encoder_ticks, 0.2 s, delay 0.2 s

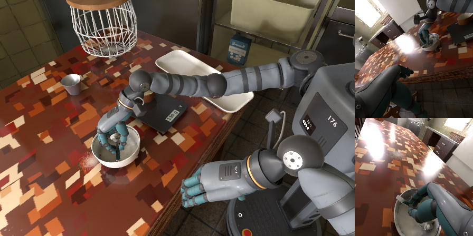R joints 71 14 -28 53 40 -77 16, 652 -124 837, -2 25 -97, 100 6 0, 7, tips 15 34 124, 23 56 125, 6 57 125, -10 43 56, -22 41 51. L joints 116 52 -89 118 -93 76 -131, 429 112 942, 0 0 -100, -94 34 0, 96, tips 15 12 123, 21 -106 124, 4 -106 125, -13 -107 122, -28 -104 102. Torso joints 560. Camera 551 318 1443, -13 -65 -75, -98 19 0
2851,2205,1729,2646,2502,1177,2227,7,15,34,124,23,56,125,6,57,125,-10,43,56,-22,41,51,3371,2642,1034,3393,984,2913,563,96,15,12,123,21,-106,124,4,-106,125,-13,-107,122,-28,-104,102,560

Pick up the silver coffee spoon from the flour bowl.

2911,2146,1625,2641,2387,1123,2259,0,17,49,119,22,49,122,5,49,121,-10,44,56,-21,41,52,3371,2642,1034,3393,984,2913,563,96,15,12,123,21,-106,124,4,-106,125,-13,-107,122,-28,-104,102,560
